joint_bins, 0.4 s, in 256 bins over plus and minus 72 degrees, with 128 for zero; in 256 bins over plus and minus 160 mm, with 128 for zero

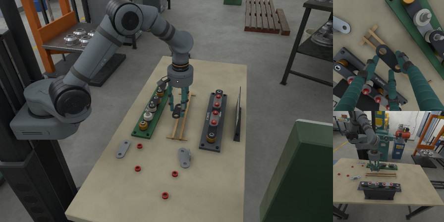R joints 36 -68 38 93 -15 57 -60, 537 117 937, 2 0 -100, -97 24 -1, 52. Torso joints 774. Base. Camera 488 -710 1581, -1 78 -62, 100 0 -1

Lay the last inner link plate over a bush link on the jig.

142 99 107 166 134 108 149 88 128 128 128 128
